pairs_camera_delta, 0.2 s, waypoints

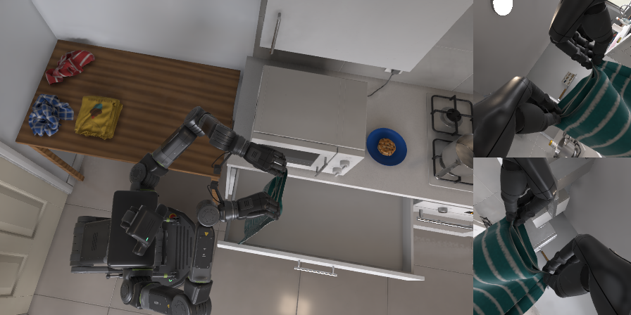R 122 162 1097, 72 34 60, 67 -55 -49, 0, tips 16 41 124, 23 53 127, 3 46 124, -13 47 122, -28 49 109. L 143 47 1137, 72 35 60, -52 -29 80, 0, tips 15 -44 125, 22 -54 127, 3 -50 126, -13 -47 122, -27 -49 109. Base. Camera 2441, 5 -34 -94

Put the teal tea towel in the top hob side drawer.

R: position x=+0 y=+2 z=-1 rotation rx=+0.0 ry=+0.1 rz=+0.3 thumb thumb_x=+4 thumb_y=+34 thumb_z=-19 index index_x=-5 index_y=-26 index_z=-12 middle middle_x=+2 middle_y=-6 middle_z=-4 ring ring_x=+0 ring_y=+0 ring_z=+0 little little_x=+0 little_y=+1 little_z=+0 | L: position x=+0 y=-2 z=+1 rotation rx=+0.2 ry=-0.1 rz=-0.3 thumb thumb_x=+6 thumb_y=-40 thumb_z=-22 index index_x=-5 index_y=+27 index_z=-13 middle middle_x=+2 middle_y=+11 middle_z=-6 ring ring_x=+0 ring_y=+0 ring_z=+0 little little_x=+0 little_y=-1 little_z=+0 | base forward=+0 left=+0 turn_left=+0.0
